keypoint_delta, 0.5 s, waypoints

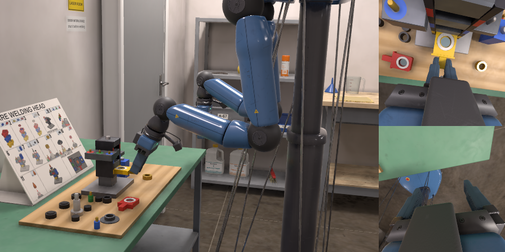R 71 425 1847, 0 100 0, 24 0 97, 94. L -160 442 1393, -41 91 10, 24 0 97, 15. Base. Camera 1395, 1 21 98, 100 -3 0

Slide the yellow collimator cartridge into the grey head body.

R500501500501499501501499501 L479500504499500485505500515 B500501500
